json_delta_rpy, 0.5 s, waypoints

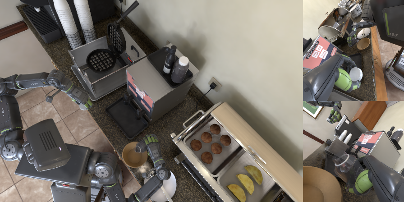R 232 -401 111, 56 40 -72, 65 32 69, 57, tips 16 10 124, 22 80 125, 4 83 125, -13 84 122, -28 82 109. L 334 -15 290, 0 0 -100, 21 98 0, 40, tips 15 -18 125, 24 -74 126, 7 -73 125, -10 -41 58, -22 -41 52. Camera -59 -375 1285, 45 -1 -90, 15 -98 9

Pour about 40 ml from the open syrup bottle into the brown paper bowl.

{"right": {"position": {"x": -0.3, "y": -0.1, "z": 1.4}, "rotation": {"roll": 0.0, "pitch": 0.1, "yaw": -0.1}, "grip": 0.44, "thumb": {"thumb_x": 2.0, "thumb_y": 47.0, "thumb_z": -14.1}, "index": {"index_x": -0.8, "index_y": -25.8, "index_z": -5.1}, "middle": {"middle_x": 0.3, "middle_y": -14.5, "middle_z": -3.0}, "ring": {"ring_x": 0.2, "ring_y": -5.5, "ring_z": 0.0}, "little": {"little_x": 0.2, "little_y": -1.4, "little_z": -0.2}}, "left": {"position": {"x": -0.3, "y": 0.3, "z": -0.3}, "rotation": {"roll": 0.0, "pitch": 0.0, "yaw": -0.1}, "grip": 0.27, "thumb": {"thumb_x": 0.4, "thumb_y": -6.4, "thumb_z": -0.6}, "index": {"index_x": -0.7, "index_y": 3.3, "index_z": -1.0}, "middle": {"middle_x": -0.1, "middle_y": 1.5, "middle_z": -0.4}, "ring": {"ring_x": -0.3, "ring_y": -0.3, "ring_z": -0.1}, "little": {"little_x": 0.5, "little_y": 0.0, "little_z": 0.0}}}
